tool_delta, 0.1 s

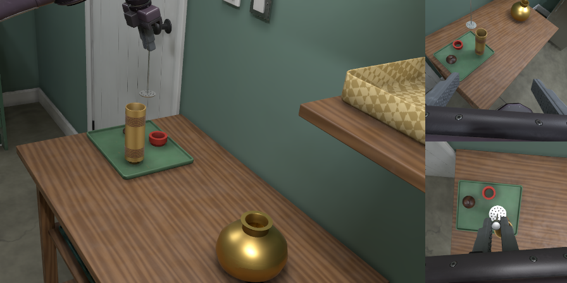R -133 471 1397, 21 96 21, 69 0 -72, 12. L -504 369 1421, 66 68 -31, -31 -13 -94, 110. Base. Camera 837, 5 48 88, 100 -10 0

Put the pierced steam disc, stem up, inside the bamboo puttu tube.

R481480481500500500488 L500500500500500500500 B500500500
